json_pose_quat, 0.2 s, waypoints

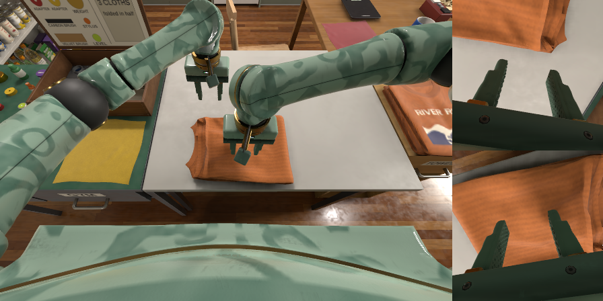R 354 -48 914, 1 1 -100, 2 100 1, 49. L 543 51 916, 1 2 -100, 2 100 2, 49. Base. Head 0 63. Camera 133 0 1343, 45 0 -89, 0 -100 0
{"right": {"position": [0.354, -0.048, 0.914], "rotation": [0.003, 0.011, 1.000, 0.005], "gripper": 0.049}, "left": {"position": [0.543, 0.051, 0.916], "rotation": [0.007, 0.012, 1.000, 0.008], "gripper": 0.049}, "base": [0.000, 0.000, 0.000], "head": [0.002, 1.099]}

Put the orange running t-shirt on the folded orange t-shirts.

{"left": {"position": [0.543, 0.051, 0.915]}, "base": [0.000, -0.012, 0.000]}
